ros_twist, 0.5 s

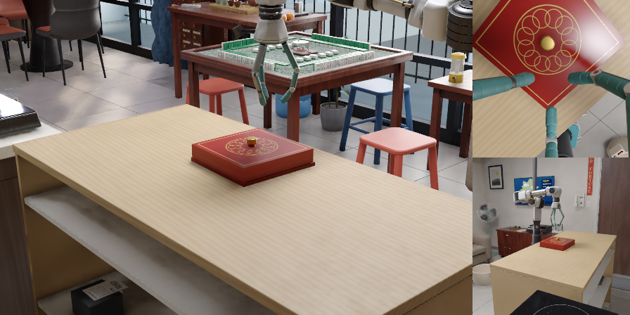R 142 -678 176, -1 0 -100, -92 40 1, 49, tips 0 -31 199, 26 16 199, -26 16 200. Base. Camera 1822 -317 652, -91 -25 -35, -26 97 -1

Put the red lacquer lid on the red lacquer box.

finished: true
